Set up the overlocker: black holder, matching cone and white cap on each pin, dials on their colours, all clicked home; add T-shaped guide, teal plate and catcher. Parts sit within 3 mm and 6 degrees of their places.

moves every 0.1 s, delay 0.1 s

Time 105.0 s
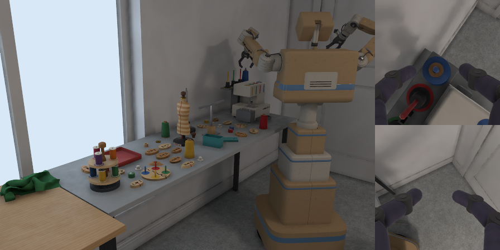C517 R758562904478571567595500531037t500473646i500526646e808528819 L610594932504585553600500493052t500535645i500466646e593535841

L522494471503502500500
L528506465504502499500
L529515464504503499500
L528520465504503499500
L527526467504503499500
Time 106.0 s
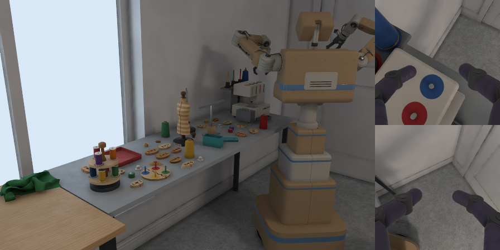C517 R758562904478571567595500532037t500473646i500526646e808528819 L635604904509576564599500485052t500535645i500466646e582537837

hold
hold
L499498499501500500500
hold
L499499499 B494501503
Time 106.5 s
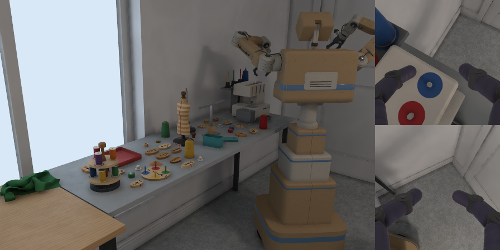C517 R758562904478571567595500532037t500473646i500526646e808528819 L635605904510576564599500485052t500535645i500466646e582537837

B483502509
B470504516
B460505522
B450506528
B444507531
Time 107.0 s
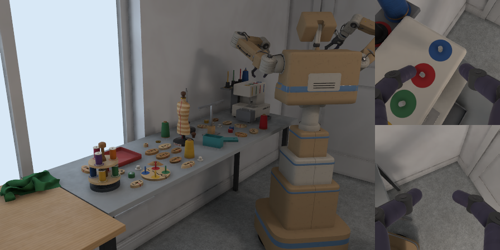C517 R750561892474571566593500537037t500473646i500526646e805528812 L627605886506576565600500491052t500535645i500466646e578537820

B439507534
B438507534
B437507534
B441507532
B446506530
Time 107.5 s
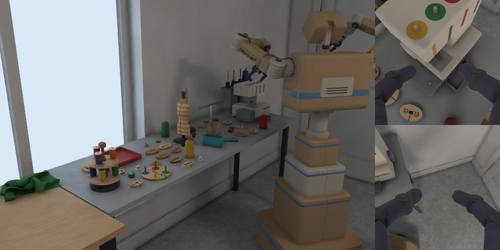C517 R734561866466571562588500548037t500473646i500526646e799528794 L613605844498576565600500503052t500535645i500466646e573537773

B454506526
B464505520
B475503514
B487501507
hold
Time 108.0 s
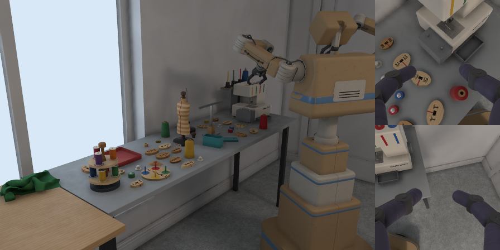C517 R726561850462571559584500555037t500473646i500526646e796528782 L607605819493576564599500511052t500535645i500466646e573538741

hold
hold
hold
hold
hold
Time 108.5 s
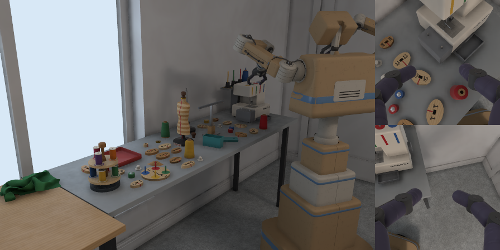C517 R726562850461571559583500555037t500473646i500526646e796528781 L608606818493576564599500511052t500535645i500466646e573538739

hold
L500501499t500502500i500498500
L504510495t500506500i500494500
L509522492501500500500
L514534489502501500500
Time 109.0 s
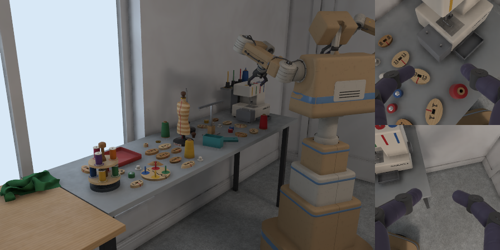C517 R726562850461571559583500555037t500473646i500526646e796528781 L609609817493576564599500511059t500538645i500463646e573538740

L518544487503501500500
L519546487503501500500
L518547486503501500500
L519547486503501500500
L519545486503502500500e513534516
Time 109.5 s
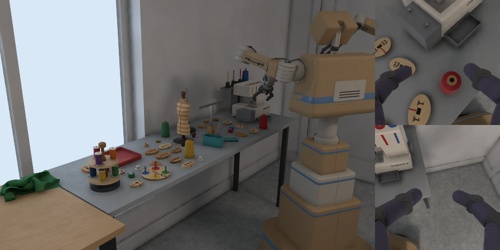C517 R726562850461571559583500555037t500473646i500526646e796528781 L618631811493573568600500510064t500540645i500460646e577553749

L515538488
L511527491502501500500
L506514494
L501503497
hold
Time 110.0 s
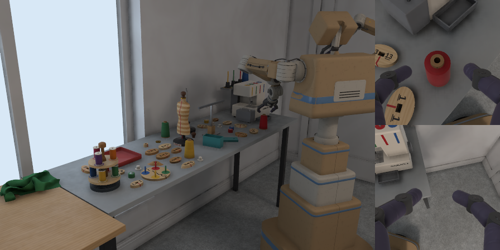C517 R726562850461571559583500555037t500473646i500526646e796528781 L625649807494571571600500508064t500540645i500460646e583567755

hold
hold
hold
L500497499
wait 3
L499507502
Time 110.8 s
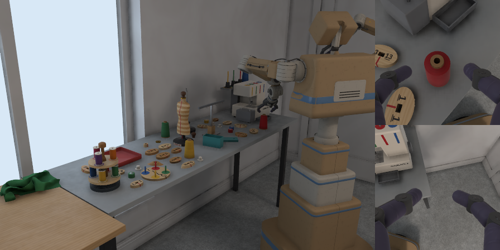C517 R726562850461571559583500555037t500473646i500526646e796528781 L625649807495571571600500508064t500540645i500460646e583567755

L498515506
L498518509
L498519509
L499516507
L499512505
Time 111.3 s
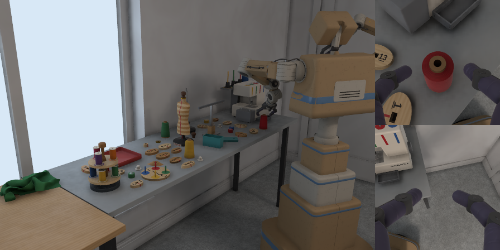C517 R726562850461571559583500555037t500473646i500526646e796528781 L624657811494571570600500508064t500540645i500460646e582572755

L500506502
hold
hold
Lt500495500i500505500
hold
hold
